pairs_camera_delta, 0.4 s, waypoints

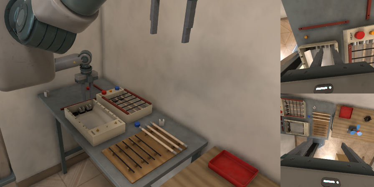R 92 -191 701, -5 89 45, 65 37 -66, 128. L -321 29 1330, -5 89 45, 75 -26 61, 36. Base. Camera 725, 5 -89 -45

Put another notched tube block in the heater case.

R: position x=+0 y=+0 z=+0 | L: position x=-76 y=-41 z=+25 rotation rx=+1.0 ry=-6.6 rz=-3.3 grip=+3 | base forward=+0 left=+0 turn_left=+0.0
